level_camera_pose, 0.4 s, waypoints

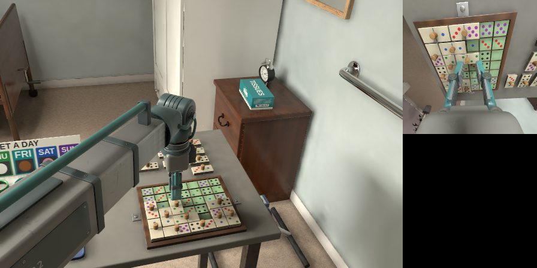R -40 615 690, 0 100 0, -22 0 97, 26. Base. Camera 1485, 2 54 84, 100 -4 0
R490654423500600500478500597026 B500500500

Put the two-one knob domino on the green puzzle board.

R472653447500600500528500596026
